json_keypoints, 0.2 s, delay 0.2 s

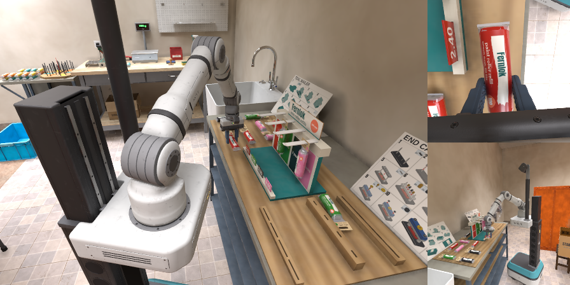R 195 611 890, 3 -6 -100, -90 -43 -1, 36. Base. Camera 289 -429 1491, -15 85 -51, 98 18 -1
{"arm": {"points": [191.1, 617.8, 1009.9, 220.4, 622.8, 890.4, 169.7, 599.0, 890.1]}, "base": [0.0, 0.0, 0.000]}

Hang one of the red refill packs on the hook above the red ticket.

{"arm": {"points": [195.0, 588.3, 1038.9, 217.9, 611.5, 920.4, 166.6, 599.7, 919.9]}, "base": [-0.1, 0.0, 0.000]}
